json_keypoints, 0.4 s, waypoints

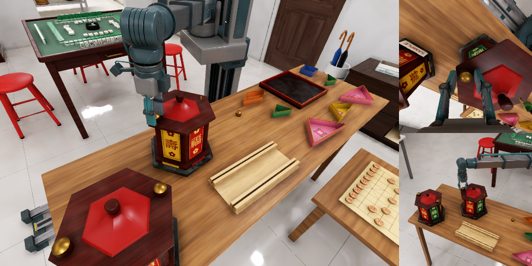R 503 706 217, 0 0 -100, -62 -79 0, 38. Base. Camera 574 1157 577, -31 -65 -69, -92 39 5
{"arm": {"points": [503.0, 706.2, 336.9, 520.9, 729.0, 216.9, 484.8, 683.3, 216.9]}, "base": [0.0, 0.0, 0.000]}

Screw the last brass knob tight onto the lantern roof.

{"arm": {"points": [494.3, 703.1, 385.7, 513.7, 733.4, 265.7, 474.6, 672.6, 265.7]}, "base": [-0.1, 0.0, 0.000]}
